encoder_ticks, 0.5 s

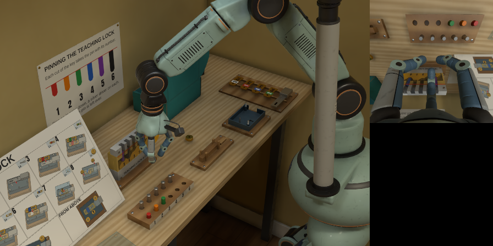R joints -48 28 95 -7 51 -9, 348 385 128, 1 0 -100, 48 88 1, 25, tips 0 -20 147, 17 10 147, -18 10 147. Torso joints 285. Base. Camera -445 1345 1101, 48 -67 -57, -81 -58 0
1507,2370,3128,1965,2633,1940,25,0,-20,147,17,10,147,-18,10,147,285,0,0,2048

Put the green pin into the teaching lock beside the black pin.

1411,2422,3158,1956,2566,2049,25,0,-21,147,17,10,147,-18,11,146,285,0,0,2048
